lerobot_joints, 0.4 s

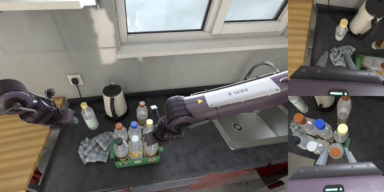R joints 107 28 -119 124 -53 -21 -27, 428 -37 998, 37 19 -91, 47 -88 0, 52. L joints 118 77 -123 121 -65 -18 -40, 479 341 1041, 42 6 -91, 16 -99 0, 52. Torso joints 815. Base. Head 0 44. Camera 138 2 1530, 72 0 -69, 0 -100 0
{"right_j1.pos": 107.0, "right_j2.pos": 28.0, "right_j3.pos": -119.2, "right_j4.pos": 123.9, "right_j5.pos": -53.3, "right_j6.pos": -21.1, "right_j7.pos": -27.5, "right_grip.pos": 47, "left_j1.pos": 117.9, "left_j2.pos": 77.3, "left_j3.pos": -123.4, "left_j4.pos": 121.4, "left_j5.pos": -65.4, "left_j6.pos": -17.7, "left_j7.pos": -40.5, "left_grip.pos": 47, "t1.pos": 814.6, "forward.pos": 0.0, "left.pos": 0.0, "turn_left.pos": 0.0, "pan.pos": 0.0, "tilt.pos": 43.5}

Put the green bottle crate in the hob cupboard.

{"right_j1.pos": 111.8, "right_j2.pos": 32.1, "right_j3.pos": -116.9, "right_j4.pos": 126.6, "right_j5.pos": -56.3, "right_j6.pos": -16.4, "right_j7.pos": -25.8, "right_grip.pos": 47, "left_j1.pos": 118.0, "left_j2.pos": 77.2, "left_j3.pos": -123.4, "left_j4.pos": 121.6, "left_j5.pos": -65.4, "left_j6.pos": -17.8, "left_j7.pos": -40.4, "left_grip.pos": 47, "t1.pos": 814.9, "forward.pos": 0.0, "left.pos": -0.1, "turn_left.pos": 0.0, "pan.pos": 0.1, "tilt.pos": 43.5}
